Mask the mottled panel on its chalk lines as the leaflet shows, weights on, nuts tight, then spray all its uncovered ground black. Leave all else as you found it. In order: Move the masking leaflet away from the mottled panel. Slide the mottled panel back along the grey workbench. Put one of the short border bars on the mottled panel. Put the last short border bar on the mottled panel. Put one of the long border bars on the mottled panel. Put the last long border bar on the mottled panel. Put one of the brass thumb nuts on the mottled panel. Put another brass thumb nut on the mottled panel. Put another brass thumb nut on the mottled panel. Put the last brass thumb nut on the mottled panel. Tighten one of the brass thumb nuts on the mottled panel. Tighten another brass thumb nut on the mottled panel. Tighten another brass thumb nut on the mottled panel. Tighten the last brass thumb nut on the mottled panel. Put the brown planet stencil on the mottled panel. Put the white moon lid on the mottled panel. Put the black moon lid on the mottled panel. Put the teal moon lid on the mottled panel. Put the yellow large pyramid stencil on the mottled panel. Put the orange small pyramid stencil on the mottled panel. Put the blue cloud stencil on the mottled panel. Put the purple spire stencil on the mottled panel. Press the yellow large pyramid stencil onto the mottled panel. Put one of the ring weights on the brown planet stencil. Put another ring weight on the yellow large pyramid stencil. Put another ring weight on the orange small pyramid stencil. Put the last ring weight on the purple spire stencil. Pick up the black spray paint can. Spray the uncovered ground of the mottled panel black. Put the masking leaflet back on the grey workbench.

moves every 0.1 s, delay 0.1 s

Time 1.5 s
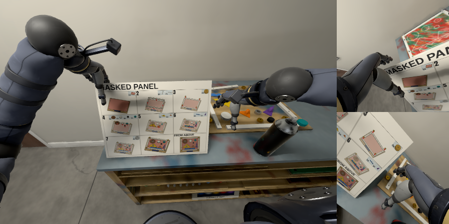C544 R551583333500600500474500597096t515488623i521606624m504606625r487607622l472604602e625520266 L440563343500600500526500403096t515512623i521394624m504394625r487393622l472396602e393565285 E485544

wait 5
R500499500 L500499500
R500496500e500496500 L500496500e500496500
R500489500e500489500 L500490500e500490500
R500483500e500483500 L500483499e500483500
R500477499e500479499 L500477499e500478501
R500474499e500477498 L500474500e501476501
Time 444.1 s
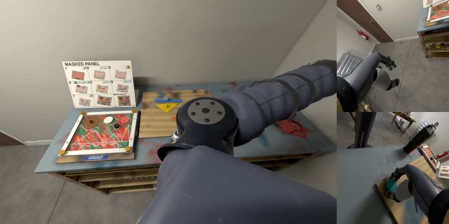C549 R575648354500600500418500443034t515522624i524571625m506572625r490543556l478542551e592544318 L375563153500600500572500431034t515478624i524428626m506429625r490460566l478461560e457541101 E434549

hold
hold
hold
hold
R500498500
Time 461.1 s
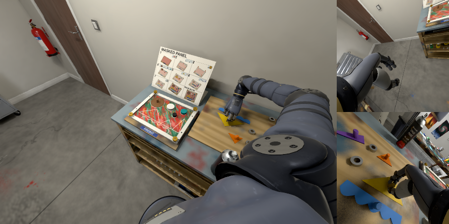C549 R591646366500600500449500414008t515534624i524556625m506560625r490542558l478541552e604567319 L353562240500600500518500402034t515478624i524428626m506429625r490460566l478461560e388541150 E470549

hold
R500488500
R499474500
R495461500500504500500
R489455500500509500500
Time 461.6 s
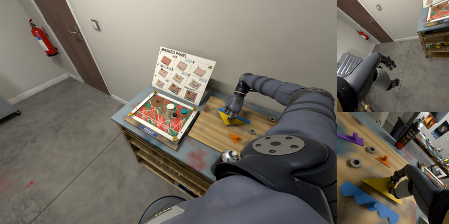C549 R591640366500600500449500414008t515534624i524556625m506560625r490542558l478541552e606564317 L353562240500600500518500402034t515478624i524428626m506429625r490460566l478461560e388541149 E470549

R479463502500516500500
R469478503499523500500t500507498r500501499
R464490504499527500500t500508498i499497499m500495498
R464496504500528500500t500509497
R464498504500528501500r500500499l500501499
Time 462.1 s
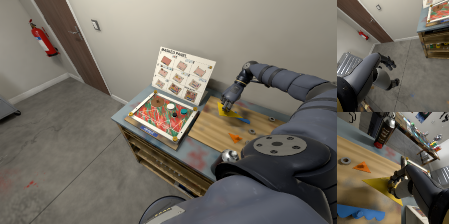C549 R578624367501600499423500436008t515535624i524556625m506560625r490543557l478541552e610556313 L353562240500600500518500402034t515478624i524428626m506429625r490460566l478461560e388541150 E470549

R463499504500528501500
R463500504501528501500t500508498
R464501504501527501500
R464501504500527500500
R464501504500528500500
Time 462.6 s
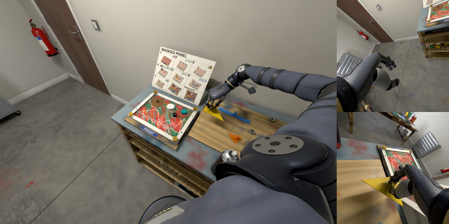C549 R558624369500600499402500483008t515535624i523556625m506560625r490543556l478542551e613552310 L353562240500600500518500402034t515478624i524428626m506429625r490460566l478461560e388541150 E470549

R464501504501528500500
R464501504501528500500
R464500504501527500500
R464500504501526500500
R464500504501526501500
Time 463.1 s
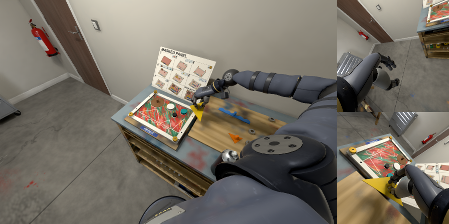C549 R539624371501600499406501534008t515535624i523556625m506560625r490543556l478542551e613552310 L353562240500600500518500402034t515478624i524428626m506429625r490460566l478461560e388541150 E470549

R465500503501527501500
R464500503500527500500
R464500504500528500500e479524521
R463499505501528500500e474526523
R463499505501528500500e467530525
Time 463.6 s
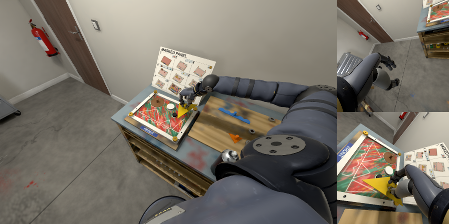C549 R519624373500600499434501575008t515535624i523556625m506560625r490543556l478542551e605563318 L353562240500600500518500402034t515478624i524428626m506429625r490460566l478461560e388541150 E470549

R464501505500528500500
R464500504500528500500
R464500504500528500500
R464501504500528499500t499508497
R463501503500528499500
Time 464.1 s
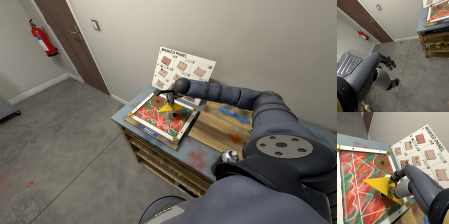C549 R499624375499600500481500598008t515535624i523556625m506560625r490543556l478542551e583579331 L353562240500600500518500402034t515478624i524428626m506429625r490460566l478461560e388541150 E470549

R463501503500528499500
R464504504500528499500
R464507503500527499500e438509505
R467517502500525499500e443508500
R471527502500521500500
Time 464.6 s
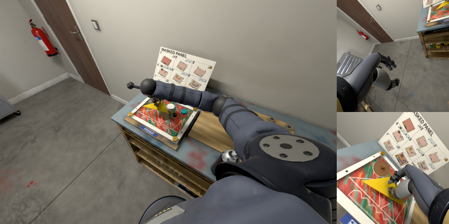C549 R479625377499600500533500594008t514535624i523556625m506560625r490543556l478542551e550589337 L353563240500600500518500402034t515478624i524428626m506429625r490460566l478461560e388541150 E470549

R482530501500514500500
R493526501
R500516500t500506498i500498499r500501499
Rt499505499i500499500m500496498
Rr500500501l501499501
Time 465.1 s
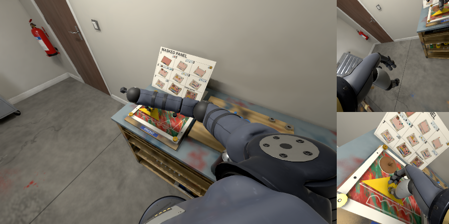C549 R470638378500600500552500585008t514535624i523555625m506560625r490543556l478542551e535594334 L353563240500600500518500402034t515478624i524428626m506429625r490460566l478461560e389541150 E470549

hold
R500500500
hold
hold
hold
